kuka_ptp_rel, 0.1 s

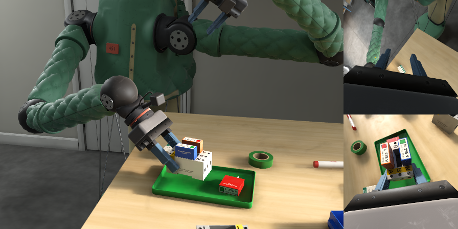R joints 62 -11 -59 77 -115 68 -16, 729 485 56, 3 74 -67, 100 -3 0, 54. L joints -9 87 43 121 -38 96 -101, 463 444 334, -8 -66 -75, -56 65 -51, 54. Torso joints 545. Camera 1417 758 449, -86 -36 -35, -39 92 0

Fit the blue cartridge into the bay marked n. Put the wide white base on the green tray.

R: PTP_REL {A1 -0.62, A2 -0.12, A3 0.20, A4 -0.05, A5 -0.51, A6 0.05, A7 -0.34}
R: GRIP(43.6)
L: PTP_REL {A1 -0.03, A2 -0.09, A3 -0.02, A4 0.05, A5 -0.08, A6 0.00, A7 -0.01}
SET_torso({t1 0.9})
